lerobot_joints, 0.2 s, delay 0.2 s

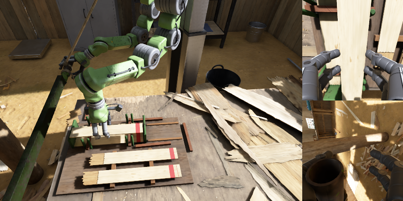R joints -29 -13 37 79 134 60 18, 611 -14 818, 87 4 -50, -50 -2 -87, 72, tips 18 -46 146, 18 42 146, -18 42 146, -18 -45 146. L joints 37 5 65 36 130 134 -10, 461 482 816, 1 1 -100, 23 97 1, 46, tips 18 31 146, 18 -31 146, -18 -31 146, -18 31 146. Torso joints 617. Base. Camera 413 994 1438, -21 -69 -69, -95 30 0
{"right_j1.pos": -29.4, "right_j2.pos": -12.8, "right_j3.pos": 37.1, "right_j4.pos": 79.3, "right_j5.pos": 133.5, "right_j6.pos": 59.9, "right_j7.pos": 18.3, "right_grip.pos": 57, "right_thumb_x.pos": 18.4, "right_thumb_y.pos": -45.9, "right_thumb_z.pos": 146.3, "right_index_x.pos": 18.4, "right_index_y.pos": 42.0, "right_index_z.pos": 146.4, "right_middle_x.pos": -18.4, "right_middle_y.pos": 42.0, "right_middle_z.pos": 146.3, "right_ring_x.pos": -18.4, "right_ring_y.pos": -45.4, "right_ring_z.pos": 146.4, "left_j1.pos": 36.8, "left_j2.pos": 4.7, "left_j3.pos": 64.6, "left_j4.pos": 36.5, "left_j5.pos": 129.9, "left_j6.pos": 134.5, "left_j7.pos": -9.9, "left_grip.pos": 36, "left_thumb_x.pos": 18.4, "left_thumb_y.pos": 30.8, "left_thumb_z.pos": 146.4, "left_index_x.pos": 18.4, "left_index_y.pos": -31.0, "left_index_z.pos": 146.2, "left_middle_x.pos": -18.4, "left_middle_y.pos": -30.9, "left_middle_z.pos": 146.3, "left_ring_x.pos": -18.4, "left_ring_y.pos": 30.9, "left_ring_z.pos": 146.3, "t1.pos": 617.0, "forward.pos": 0.0, "left.pos": 0.0, "turn_left.pos": 0.0}

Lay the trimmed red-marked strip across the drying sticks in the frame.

{"right_j1.pos": -29.5, "right_j2.pos": -12.7, "right_j3.pos": 36.6, "right_j4.pos": 79.0, "right_j5.pos": 133.2, "right_j6.pos": 59.2, "right_j7.pos": 19.1, "right_grip.pos": 57, "right_thumb_x.pos": 18.4, "right_thumb_y.pos": -45.0, "right_thumb_z.pos": 146.5, "right_index_x.pos": 18.4, "right_index_y.pos": 42.2, "right_index_z.pos": 146.4, "right_middle_x.pos": -18.4, "right_middle_y.pos": 42.2, "right_middle_z.pos": 146.4, "right_ring_x.pos": -18.4, "right_ring_y.pos": -43.5, "right_ring_z.pos": 146.5, "left_j1.pos": 36.7, "left_j2.pos": 4.9, "left_j3.pos": 61.0, "left_j4.pos": 37.9, "left_j5.pos": 132.2, "left_j6.pos": 131.0, "left_j7.pos": -7.5, "left_grip.pos": 25, "left_thumb_x.pos": 18.4, "left_thumb_y.pos": 24.8, "left_thumb_z.pos": 144.7, "left_index_x.pos": 18.4, "left_index_y.pos": -22.2, "left_index_z.pos": 144.5, "left_middle_x.pos": -18.4, "left_middle_y.pos": -22.2, "left_middle_z.pos": 144.6, "left_ring_x.pos": -18.4, "left_ring_y.pos": 22.2, "left_ring_z.pos": 144.6, "t1.pos": 616.7, "forward.pos": 0.0, "left.pos": -0.1, "turn_left.pos": 0.0}
